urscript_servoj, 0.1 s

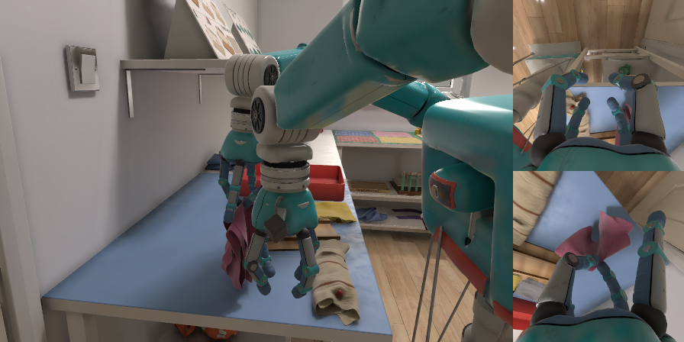R joints 121 15 -95 60 118 -80 70, 506 62 166, 8 1 -100, 99 -8 8, 0, tips 0 -7 120, 83 0 119, 0 6 120, -84 0 118. L joints 119 67 -108 116 -68 69 105, 424 225 120, -1 1 -100, 74 67 0, 43, tips 0 29 123, 28 0 123, 0 -28 123, -28 0 123. Torso joints 297. Base. Camera 405 646 371, 12 -96 -24, -99 -13 0
servoj([2.1166, 0.2675, -1.6552, 1.0530, 2.0653, -1.3930, 1.2215]) # right
rq_move(255) # right
set_thumb([0.000, -0.007, 0.120]) # right
set_index([0.083, 0.000, 0.119]) # right
set_middle([0.000, 0.006, 0.120]) # right
set_ring([-0.084, 0.000, 0.118]) # right
servoj([2.0823, 1.1632, -1.8865, 2.0217, -1.1921, 1.2022, 1.8375]) # left
rq_move(167) # left
set_thumb([0.000, 0.029, 0.123]) # left
set_index([0.028, 0.000, 0.123]) # left
set_middle([0.000, -0.028, 0.123]) # left
set_ring([-0.028, 0.000, 0.123]) # left
set_torso([0.297])
set_base([0.000, 0.000, 0.0000])

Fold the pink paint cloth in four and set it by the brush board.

servoj([2.1214, 0.2587, -1.6640, 1.0436, 2.0719, -1.3974, 1.3231]) # right
set_thumb([0.000, 0.008, 0.110]) # right
set_index([0.085, 0.000, 0.117]) # right
set_middle([0.000, -0.017, 0.103]) # right
set_ring([-0.085, 0.000, 0.118]) # right
rq_move(166) # left
set_middle([0.000, -0.029, 0.123]) # left
set_base([0.000, 0.000, 0.0003])
